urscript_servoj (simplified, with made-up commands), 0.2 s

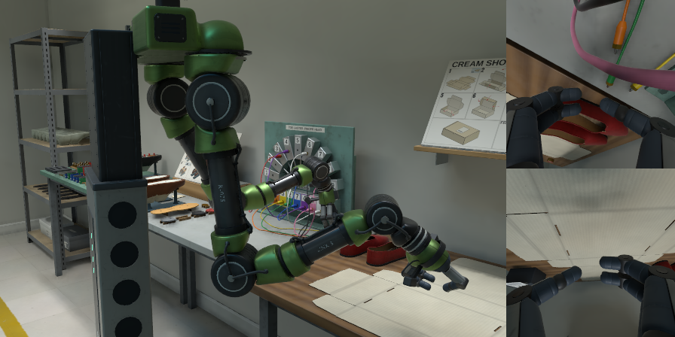R joints 35 0 121 0 -69 -132, 516 -440 124, 55 20 -81, -35 94 0, 23, tips 0 -20 130, 12 20 130, -12 20 130. L joints 0 22 88 -14 -77 -133, 665 206 64, 8 -26 -96, 74 66 -11, 23, tips 0 21 129, 12 -20 130, -12 -19 130. Torso joints 597. Base. Camera -255 -1171 564, 40 90 -17, 92 -40 -1
right: servoj([0.6042, -0.0068, 2.1141, -0.0018, -1.2059, -2.2963])
right: rq_move(209)
right: set_thumb([0.000, -0.020, 0.130])
right: set_index([0.012, 0.020, 0.130])
right: set_middle([-0.012, 0.020, 0.130])
left: servoj([-0.0061, 0.3893, 1.5306, -0.2388, -1.3372, -2.3196])
left: rq_move(208)
left: set_thumb([0.000, 0.021, 0.129])
left: set_index([0.012, -0.020, 0.130])
left: set_middle([-0.012, -0.019, 0.130])
set_torso([0.597])
set_base([0.000, 0.000, 0.0000])

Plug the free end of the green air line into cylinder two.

right: servoj([0.6048, -0.0075, 2.1151, -0.0010, -1.2060, -2.2968])
right: set_index([0.012, 0.020, 0.131])
right: set_middle([-0.012, 0.019, 0.130])
left: servoj([0.0876, 0.4173, 1.4174, -0.0872, -1.2267, -2.4646])
left: rq_move(209)
left: set_thumb([0.000, 0.020, 0.129])
left: set_index([0.012, -0.019, 0.130])
set_base([0.000, 0.000, -0.0001])
